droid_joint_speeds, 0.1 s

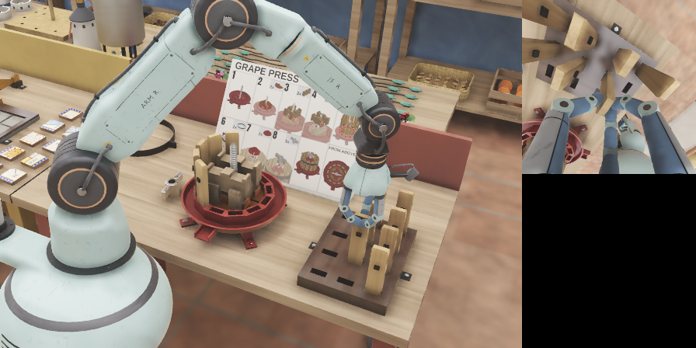R joints 55 33 95 7 48 120, 296 -437 158, 0 0 -100, -100 0 0, 7, tips 0 -17 146, 6 7 143, -5 7 143. Torso joints 291. Base. Camera -660 -647 946, 74 35 -58, 44 -90 2

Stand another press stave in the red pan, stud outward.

[-0.17, -0.25, 0.09, -0.03, 0.13, -0.67, 0.96, 0.000, 0.000, 0.000, 0.000, 0.000, 0.000, 0.000, 0.000, 0.000, 0.000, 0.000, 0.000, 0.00]
